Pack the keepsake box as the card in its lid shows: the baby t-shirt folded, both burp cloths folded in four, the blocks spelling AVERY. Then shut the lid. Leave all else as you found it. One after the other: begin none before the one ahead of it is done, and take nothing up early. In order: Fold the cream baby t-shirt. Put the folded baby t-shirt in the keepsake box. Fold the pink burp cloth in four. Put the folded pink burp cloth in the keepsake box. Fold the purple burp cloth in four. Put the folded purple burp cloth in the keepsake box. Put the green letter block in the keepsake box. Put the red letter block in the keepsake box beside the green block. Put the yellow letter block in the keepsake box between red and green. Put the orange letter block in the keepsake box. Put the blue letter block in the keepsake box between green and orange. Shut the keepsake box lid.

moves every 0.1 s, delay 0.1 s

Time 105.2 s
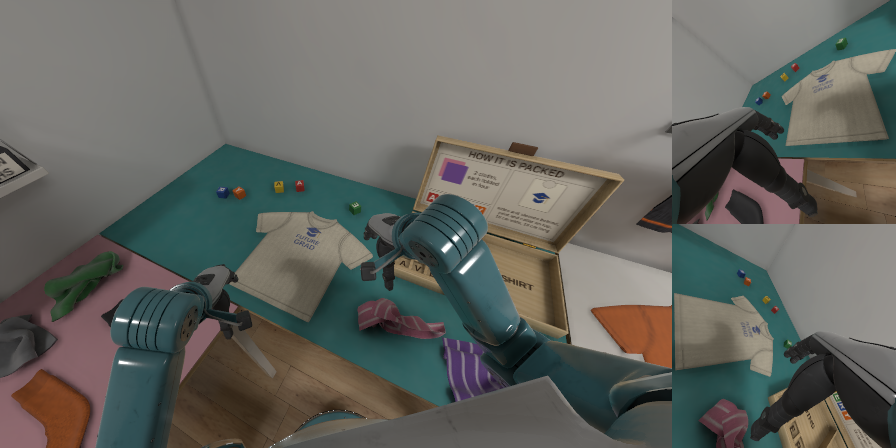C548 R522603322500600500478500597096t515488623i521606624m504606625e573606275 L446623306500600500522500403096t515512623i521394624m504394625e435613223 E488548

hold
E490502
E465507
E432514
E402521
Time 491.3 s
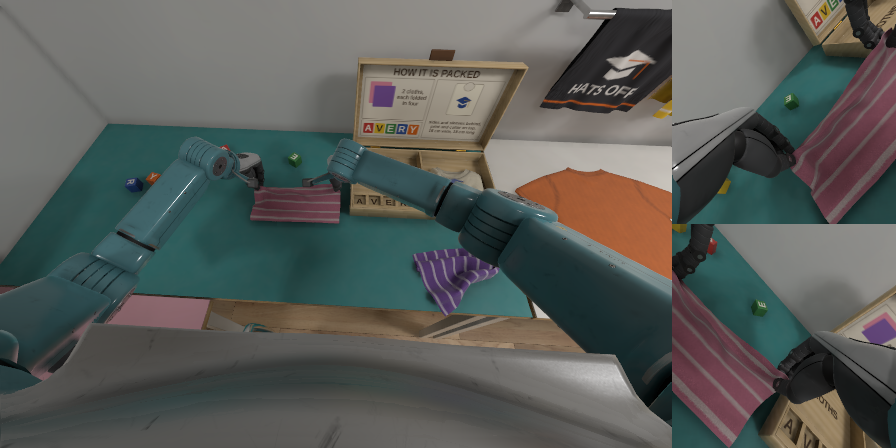C560 R500641364500600496491504599000t515544622i521556624m504554624e559577295 L444641365500600496482496402000t516457623i521444625m504446624e410593276 E503560

R501517515498500500500e476491503 L501516514498500500500
R501516511e476495499 L500516510498500500500
R501516505e481499497 L500516504
R500515499e488503496 L500515499
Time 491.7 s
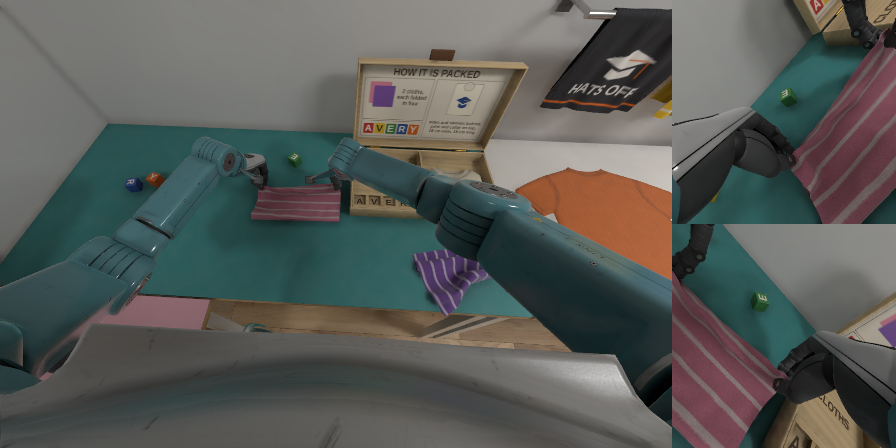C560 R501648369500600493491507599000t515544622i521556624m504554624e549574296 L445648370499600493482493402000t516457623i521444625m504446624e416591282 E503560

R500514494e496506497 L500514494
R500512493e500506496 L500512493
R500507496e500504498
R500502499e500502499
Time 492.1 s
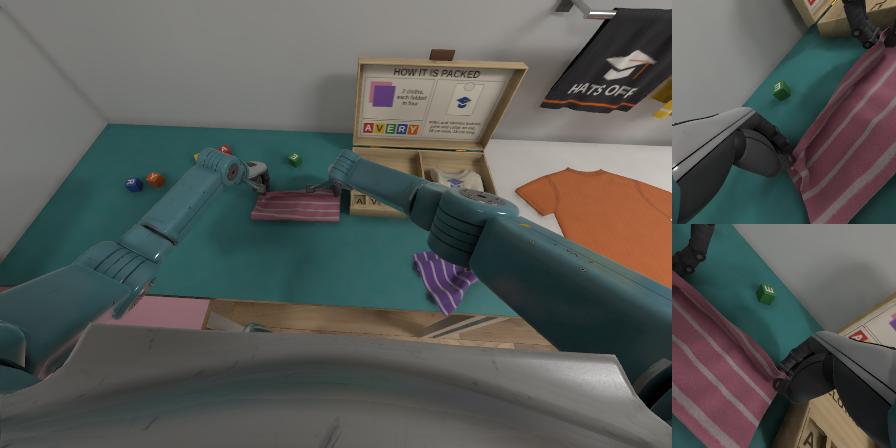C560 R501654367500600494491506599000t515544622i521556624m504554624e546575295 L445654368499600493482493402000t516457623i521444625m504446624e417593280 E503560

L500500500
hold
R501500499502500500500i499493497 L500500499502500500500t501488496
R501501498507500500500t501502500i500496499m501500500 L499501498508500499500t501495498i500506498m500501500
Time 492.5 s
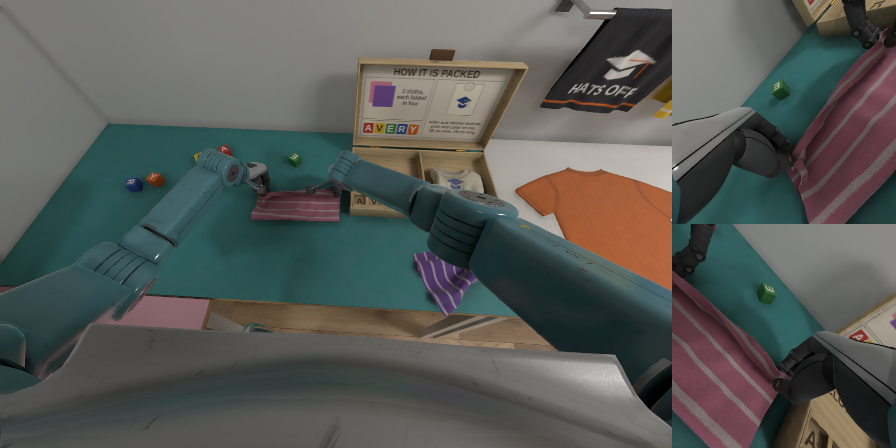C560 R501654367500600494491506599000t515544622i521556624m504554624e546576294 L445654368499600493482493402000t516457623i521444625m504446624e417593280 E503560

R501501497510500500500t500492502i500504501m500506501 L499502498511500498500t500505500i500500499m500496500
R500500499510500500500t500487502i500508501m500509501 L500501499511500498500t499513501i500493500m500491501
R500500502509500501500t500488502i500506501m500507501 L500500502509500498500t499509502i500496500m500495501
R500501504507500501500t500489501i500508500m500507500 L500500504506500499500t500512501i500491500m500492501
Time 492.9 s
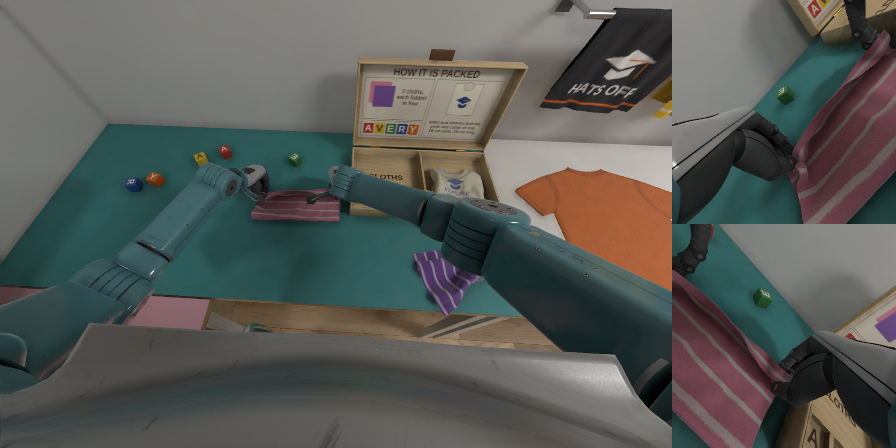C560 R501654367500600508491493599010t515535624i521560625m504561625e552579293 L445654368501600508482508402008t515464624i521441625m504440625e415596274 E503560

R501500506504500501500i500504500m500504500 L500500506504500499500m500495500
R500500507503500500500t500497500 L501501507504500499500
R500500508504500500500 L500500508504500500500t500502500
R500500509505500501500 L500500508503500500500
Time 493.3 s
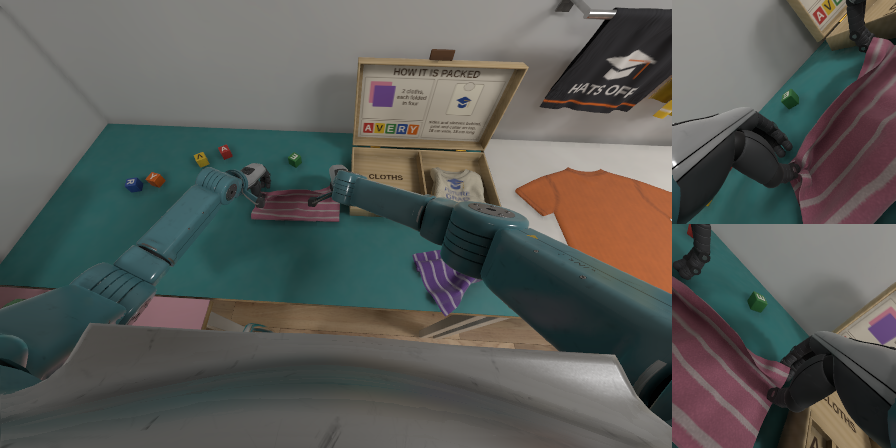C560 R501654370499599514491486599022t515528624i521565625m504566625e552580292 L445654371503599515482515403023t515472624i521435625m504435625e415597273 E503560

R501500509506501501500 L501500509503500499500
R501500509506500500500 L502499510504500499500
R500498508505500500500 L500498509
R500493505 L500494505501500500500
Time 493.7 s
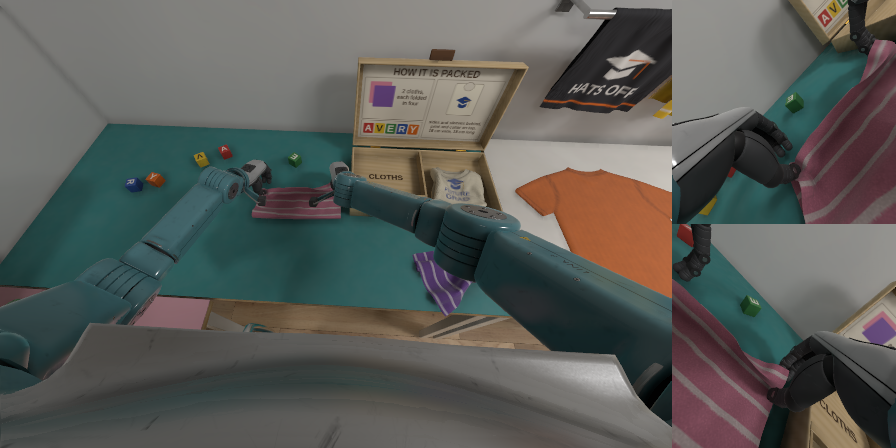C560 R501654374498597522491478597023t515528624i521565625m504566625e549580292 L445654375503598520482520404023t515472624i521434625m504434625e417596275 E503560

R500489502 L500491502
R501488501 L500490501
R500488500 L500490502
R501488501 L500490502
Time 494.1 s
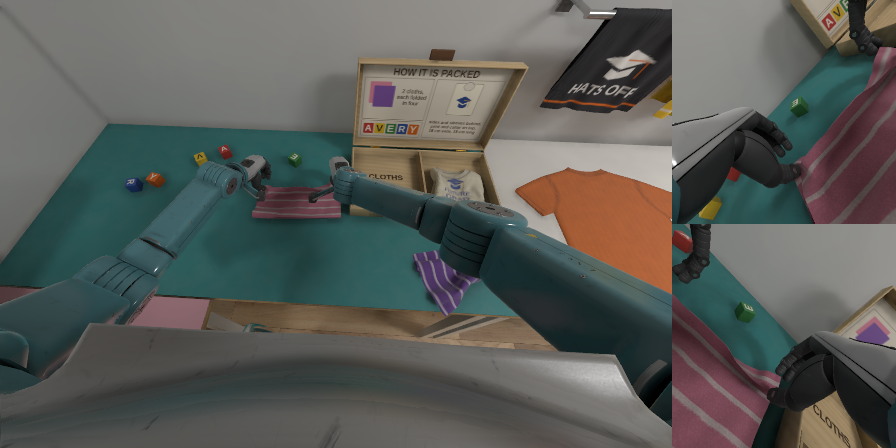C560 R501650375498597524491476597023t515528624i521565625m504566625e552580293 L445650376503598520482520404023t515472624i521434625m504434625e416596276 E503560

R500490501 L500492501
L500495501
hold
R500500500
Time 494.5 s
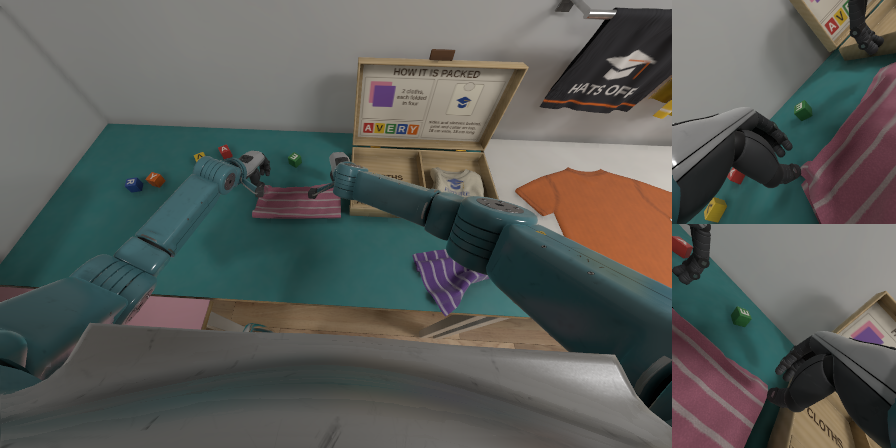C560 R501646376498597524491476597023t515528624i521565625m504566625e554579294 L445647377503598520482520404023t515472624i521434625m504434625e416595276 E503560

hold
R501496498499499500500t500498500i500502500m500502500e507496503 L500497498500501500500t500504500i500496500m500496500
R502487492498498500500e518494506 L499489494498504500500
R502480486497498500500i500502500 L498483490496507501500
R503479483496498500500 L498481487496508501500
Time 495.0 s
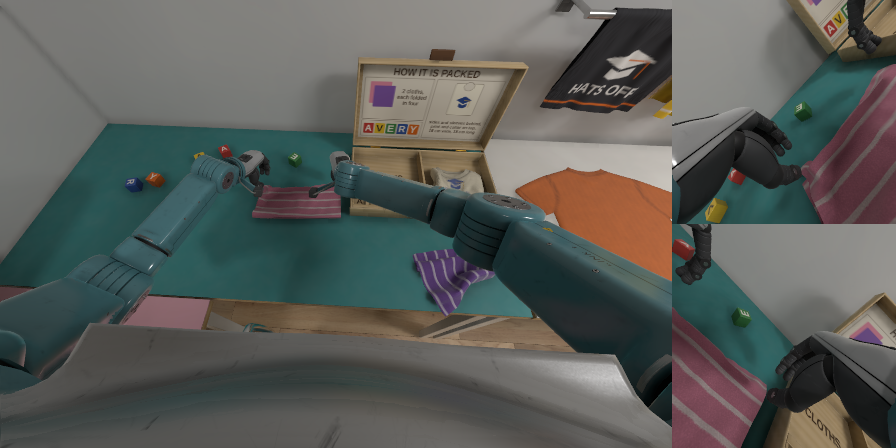C560 R502644374498597522490478597025t515527624i521567625m504567625e558578295 L445646375504598519480519404028t515475624i521432625m504432625e414595275 E503560

R504482481495497499500t500497500i500503500m500502500 L498484485496509501500t500504500i500496500m500496500
R505485479495496499500 L498487484496510501500
R506488476495496499500i500502500m500502500 L497489484496511501500
R507490475495496499500 L497491482497512501500
